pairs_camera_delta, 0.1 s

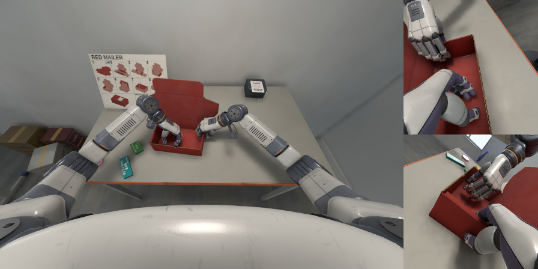R 17 14 704, -15 54 83, -99 -14 -9, 3, tips 17 45 121, 21 64 124, 4 64 123, -13 63 121, -27 64 109. L -154 46 669, -22 78 59, -95 -4 -30, 24, tips 15 -28 125, 22 -66 125, 4 -66 125, -15 -87 126, -28 -69 109. Base. Head 0 56. Camera 1405, 0 -56 -83

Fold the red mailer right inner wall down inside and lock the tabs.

R: position x=+0 y=+2 z=+2 rotation rx=-0.1 ry=+0.3 rz=+0.0 grip=-3 thumb thumb_x=+2 thumb_y=+26 thumb_z=-15 index index_x=-1 index_y=-15 index_z=-5 middle middle_x=+1 middle_y=-7 middle_z=-2 ring ring_x=+0 ring_y=-3 ring_z=-1 little little_x=+0 little_y=-1 little_z=+0 | L: position x=+15 y=-7 z=-24 rotation rx=+8.0 ry=+0.1 rz=+4.2 grip=+1 thumb thumb_x=+0 thumb_y=+0 thumb_z=+0 index index_x=+0 index_y=-1 index_z=+1 ring ring_x=+2 ring_y=+13 ring_z=-1 little little_x=+0 little_y=+0 little_z=+0 | base forward=+0 left=+0 turn_left=+0.0 | head pan=-0.1 tilt=+0.0
